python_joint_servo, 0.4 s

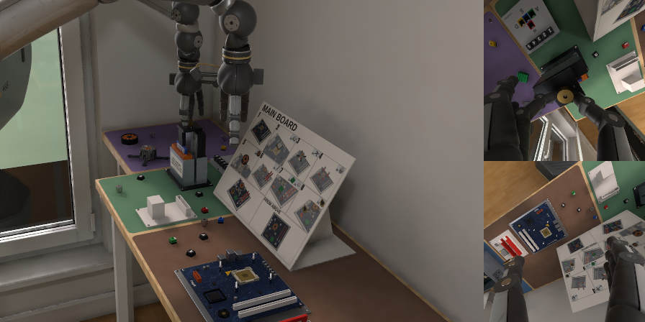R joints 123 0 -123 70 -70 42 68, 605 -14 334, 0 0 -100, 0 100 0, 126, tips 0 -75 145, 23 74 147, 0 74 147, -23 74 147. L joints 123 62 -134 107 -73 10 -150, 480 406 190, -1 0 -100, -18 -98 0, 24, tips 0 22 145, 23 -78 145, 0 -19 147, -23 -82 144. Torso joints 784. Base. Camera 577 -1246 818, 4 91 -42, 100 -2 4
right.servo_j([2.153, 0.001, -2.152, 1.229, -1.219, 0.732, 1.189])
right.gripper.move(0.126)
right.move_thumb(0.000, -0.075, 0.145)
right.move_index(0.023, 0.074, 0.147)
right.move_middle(0.000, 0.074, 0.147)
right.move_ring(-0.023, 0.074, 0.147)
left.servo_j([2.147, 1.087, -2.336, 1.865, -1.265, 0.179, -2.616])
left.gripper.move(0.024)
left.move_thumb(0.000, 0.022, 0.145)
left.move_index(0.023, -0.078, 0.145)
left.move_middle(0.000, -0.019, 0.147)
left.move_ring(-0.023, -0.082, 0.144)
torso.move(0.784)
base.move(0.000, 0.000, 0.000)

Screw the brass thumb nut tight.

right.servo_j([2.155, 0.000, -2.153, 1.227, -1.220, 0.734, 1.188])
left.servo_j([2.095, 1.104, -2.256, 1.861, -1.306, 0.159, -1.680])
left.gripper.move(0.039)
left.move_thumb(0.000, 0.030, 0.145)
left.move_index(0.023, -0.093, 0.137)
left.move_middle(0.000, -0.026, 0.147)
left.move_ring(-0.023, -0.096, 0.135)
torso.move(0.783)
